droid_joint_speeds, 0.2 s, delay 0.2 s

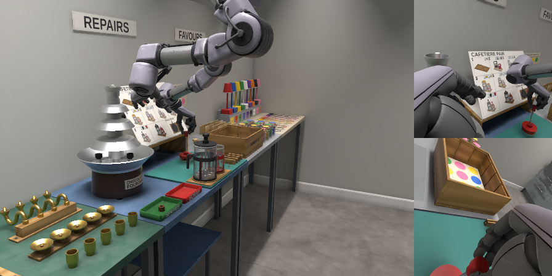R joints 7 -1 58 -30 -89 133, 345 -365 166, 0 0 -100, -59 -81 0, 16, tips 15 31 124, 22 62 125, 5 61 125, -12 42 56, -28 40 51. L joints -45 5 131 68 -55 -30, 200 82 361, -6 -73 -68, -92 31 -25, 96, tips 15 10 124, 26 -103 125, 5 -104 125, -16 -104 121, -39 -101 104. Torso joints 767. Base. Camera -454 1042 513, 43 -88 -23, -90 -44 1

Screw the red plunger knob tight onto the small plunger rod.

[0.00, 0.00, 0.00, 0.00, 0.00, 0.00, 0.77, 0.001, -0.016, 0.002, 0.001, 0.019, 0.001, 0.000, 0.020, 0.001, 0.000, 0.000, 0.000, 0.000, 0.000, 0.000, 0.00, 0.00, 0.00, 0.00, 0.00, 0.00, 0.00, 0.000, 0.000, 0.000, 0.000, 0.000, 0.000, 0.000, 0.000, 0.000, 0.000, 0.000, 0.000, 0.000, 0.000, 0.000, 0.000, 0.000, 0.000, 0.00]
